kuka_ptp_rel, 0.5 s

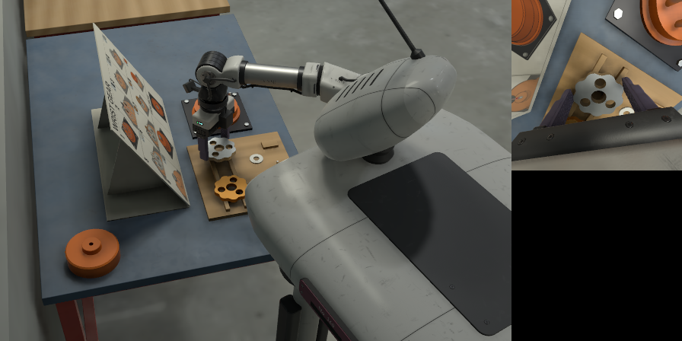R joints 54 108 -89 101 -73 87 19, 744 -17 51, 0 0 -100, 46 -89 0, 81. Torso joints 551. Base. Camera -440 595 1208, 62 -38 -68, -51 -86 2

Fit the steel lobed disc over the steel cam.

PTP_REL {A1 -5.51, A2 3.78, A3 1.14, A4 -18.36, A5 3.50, A6 7.10, A7 -3.21}
GRIP(70.9)
